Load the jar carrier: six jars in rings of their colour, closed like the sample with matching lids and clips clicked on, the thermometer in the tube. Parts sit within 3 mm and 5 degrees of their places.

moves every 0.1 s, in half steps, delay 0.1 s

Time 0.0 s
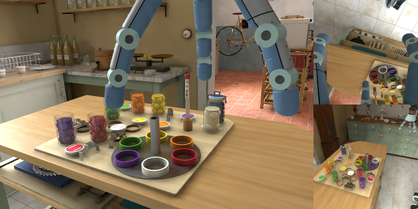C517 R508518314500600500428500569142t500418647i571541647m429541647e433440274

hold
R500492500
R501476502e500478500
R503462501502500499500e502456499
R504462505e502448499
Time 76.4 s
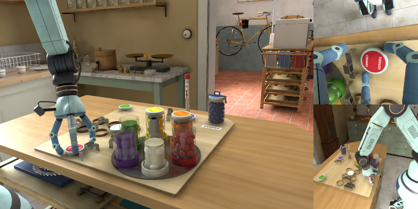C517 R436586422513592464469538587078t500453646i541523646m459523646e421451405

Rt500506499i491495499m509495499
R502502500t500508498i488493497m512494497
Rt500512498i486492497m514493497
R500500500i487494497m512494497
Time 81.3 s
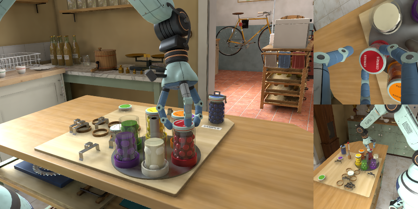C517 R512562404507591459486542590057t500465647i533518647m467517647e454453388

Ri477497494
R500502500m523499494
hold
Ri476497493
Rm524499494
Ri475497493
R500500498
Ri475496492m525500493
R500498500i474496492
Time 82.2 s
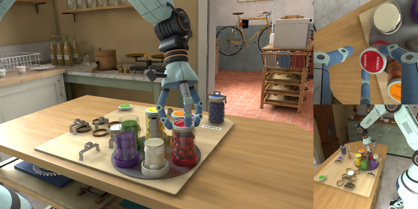C517 R512562404507591459486542590057t500465647i533519647m467518647e454452388

R498496502
R498498502
R498502502i473495492
R500504500m526497492
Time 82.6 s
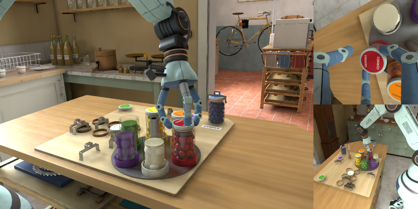C517 R512562404507591459486542590058t500465647i533519647m468519647e454452387

R500504500i472495491
Rm526496492
R500502500m527496492
R500504500i472495491
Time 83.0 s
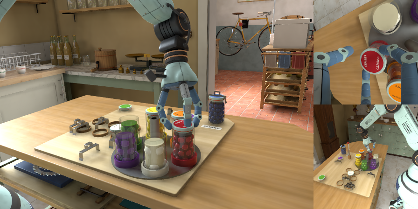C517 R512562404507591459486542590058t500465647i533518647m468519647e454453388

Ri471495490m527496491
R500502500m528495491
R500502500
R500504500i470494490m528495490
hold
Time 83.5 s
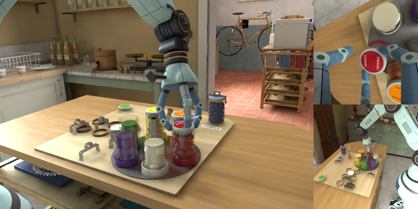C517 R512563404507591459486542590058t500465647i533518647m468519647e454453388

Rm529494490
R500504500500500498500i470494489
Ri469494489
R500504498i469495489
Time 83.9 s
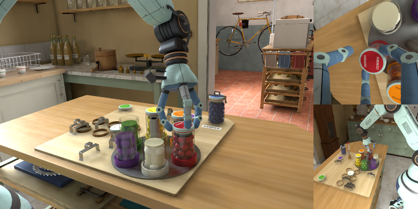C517 R512563404508591459486542590057t500465647i532517647m467518647e454453388

R500504498502500500500m530495489
hold
Ri469496489m531496489
hold
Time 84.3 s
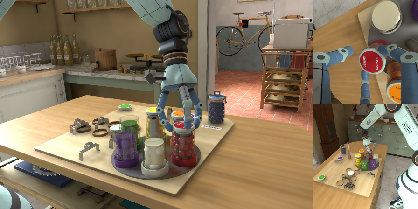C517 R512564404508591460486541590056t500465647i532517646m467517647e454453388

R500502500502500502500i468496489m532496489
R500500500500500500500
Rm532496488
Ri468497489
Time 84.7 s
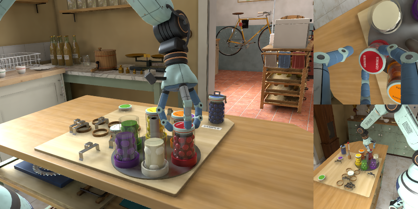C517 R512563404509591460486541590056t500465647i532517646m467518647e454453388

Rm533496488
Ri467497489
hold
Rm534496488
Rm534496487
hold
Ri466497488m535496487
hold
Rt500493500i472501491m529499489
R500500500t500488500i477505493m524503491
Ri478506493m523504492
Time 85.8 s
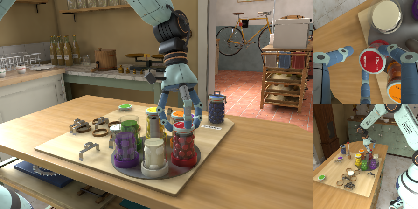C517 R512563404508591460486541590057t500464647i532517647m467518647e454452388

R500498500i480506494m521503493
Ri482505494m520502494
R500498502i483504495m518501494
R500492502i484503496m517501495
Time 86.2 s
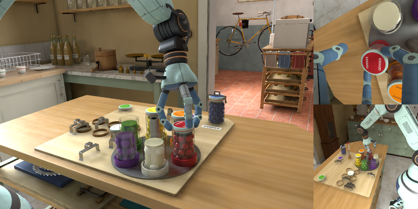C517 R512563404508591460486541590069t500453647i533523646m467524646e454452387

R499474504i485503496m516501495
R494454515502504502500i486503496m515501496
R483444547509512505500i488499497m514500497
R470444579515520508500i489497498m512499498
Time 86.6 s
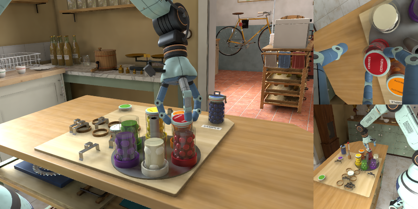C517 R512557406507591460487540591073t500453647i534529645m468528645e452450386

R463450601520526509500i490496498m511498498
R462454609522528511500i491496499m509498499
R469454614524530511500i492496499m508497499
R481454614526530508500i493496499m506497500
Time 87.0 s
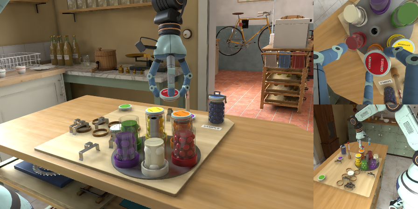C517 R504546427496596473502527596074t500453647i535528646m468528645e449451389

R497454616527532506500m505496500
R516454617527534506500i494498500m503497500
R533456612527534504500i495499500m502497500
R545468609527532502500i497499500m501497500
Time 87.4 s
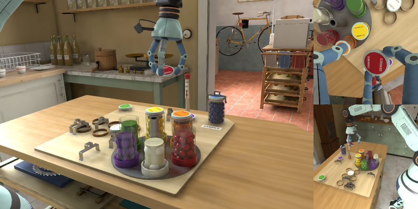C517 R502536453487599493524510597072t500453647i534526646m467526646e452457396

R552508601524530500500i498499500m500497500
R553550593522526501500i499499500m499497500
R546586574516520500500i501499500m498497500
R537608555512514498500i507499500m494500500
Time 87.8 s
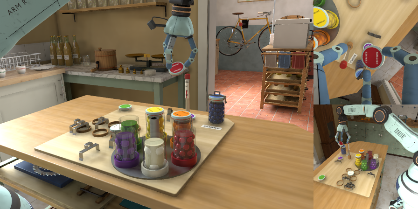C517 R513536476486598513545494589070t500453647i533525646m465523646e461473405

R529622542508508499500i508499500m494502500
R525622533506506499500
R520616525
R517600518
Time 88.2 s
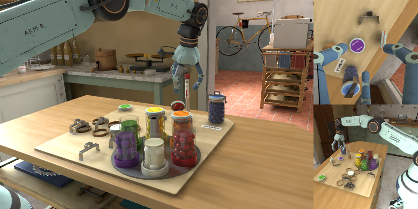C517 R519561486487597520551489585077t500453647i540523646m460523646e467491411

R512574512
R507550507
R503524504
hold
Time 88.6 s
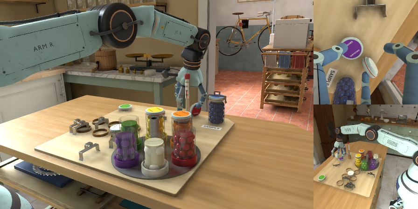C517 R522578489488597520552489585078t500453647i541524646m459524646e470505414

hold
hold
hold
hold
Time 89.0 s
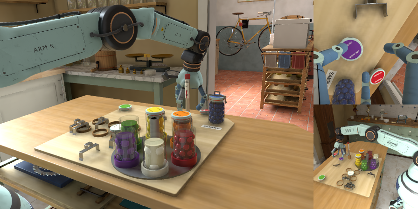C517 R522579489488597521552488585078t500453647i541524646m459524646e470505414

hold
hold
hold
R500478498500500498500t500498500i502501500m499501500
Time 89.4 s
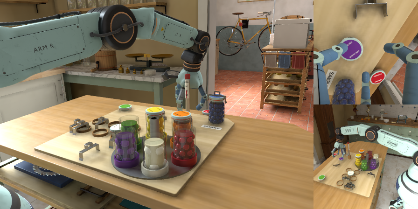C517 R522579489488597521552488585078t500453647i541524646m459524646e470505414

R497458494495500497500
R491448483487500492500
R488462475476500487500
R488502475474500486500
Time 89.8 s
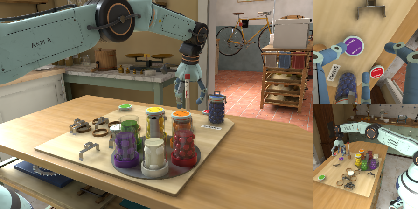C517 R521571487491598516551491585081t500451647i542524646m458524646e468499414

R489544481478500487500
R494552489487500492500
R499538496493500497500
R500522498
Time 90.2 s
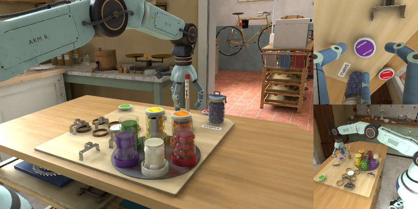C517 R519577483500600501551499586081t500451647i542524646m458524646e465498416

hold
hold
hold
hold
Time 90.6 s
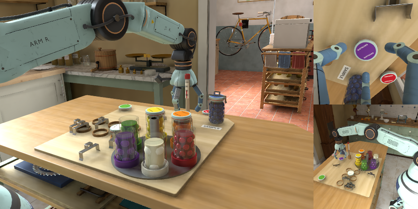C517 R519579482500600500551500586081t500451647i542524646m458524646e465499417

R502512502t500505500i496497500m504497500
R502526502
R500528500t500505500i496497500m504497500
R500522500t500505500i496498500m504498500
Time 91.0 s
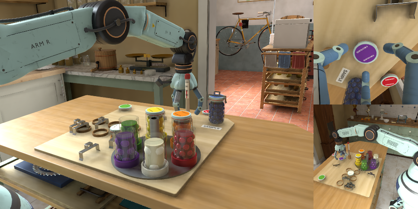C517 R520583482500600500551500586074t500455647i539522646m461522646e465502417

R500520500t500505500i496498500m504498500
R500516500t500505500i496498500m504498500
R500508500t500505500i496498500m504498500
R500504500t500505500i496498500m504498500
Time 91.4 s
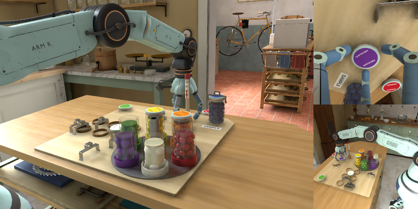C517 R519587482500600500551500586064t500460647i536520646m465520646e465504418

Rt500505500i496498500m504498500
Rt500505500i496498500m504498500
Rt500505500i496498500m504498500
Rt500505500i496498500m504498500
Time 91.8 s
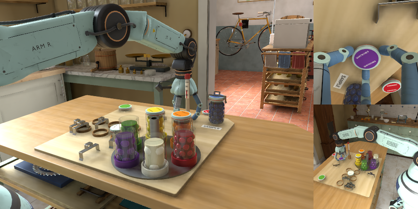C517 R519587482500600500551500586054t500466647i531518646m469518646e465504418

Rt500501500i500499500m500499500
Rt500504499i495497499m505497499
Rt500508497i490494497m510494497
Rt500511496i487492495m513492495
Ri487492496m512493496
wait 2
R500500502
hold
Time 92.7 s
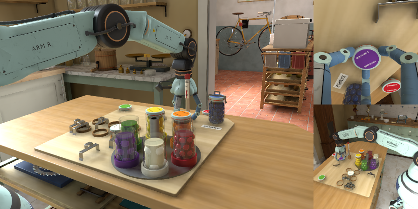C517 R519587482500600500551500586050t500468646i530517646m471517646e465504418

hold
hold
R498474500
R491448497
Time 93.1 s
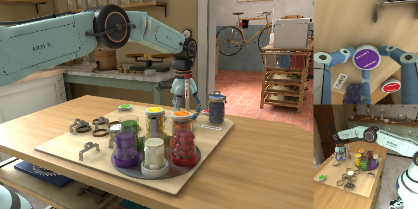C517 R519585483500600500551500586050t500468646i530518646m471517646e465503418

R459442486
R423454471
R399458463
R390464458
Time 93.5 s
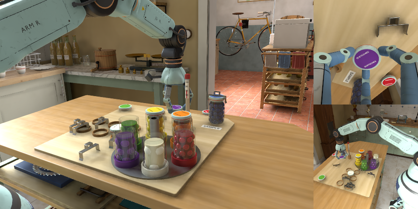C517 R508575479501600500551499586050t500468646i530518646m471517646e460486415

R390466454
R391468450
R397466437
R411464420
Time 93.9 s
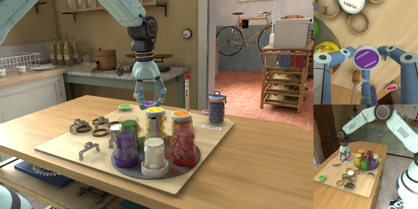C517 R484568468501600501551499586050t500468646i530518646m471517646e445462407

R435464405
R456464393
R479466386
R498468381
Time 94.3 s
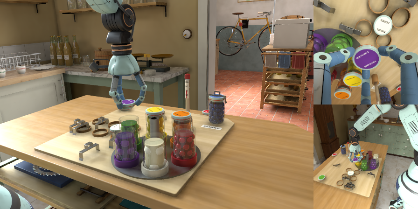C517 R471560446501600501551499586050t500468646i530517646m471517646e434445391

R512472377
R516478376
R517492388
R514508407
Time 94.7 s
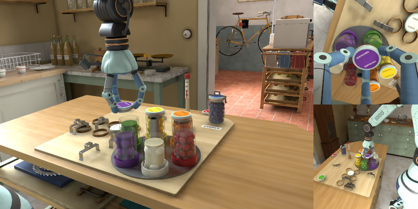C517 R472555420500600501551499586050t500468646i530517646m471517646e428435373

R510524436
R507532467
R504524487
hold
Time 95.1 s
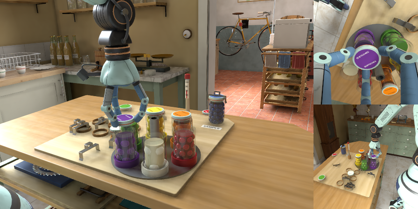C517 R474560408500600500551500586050t500468646i530517646m471517646e428434369

hold
hold
hold
R500502498
R499504494
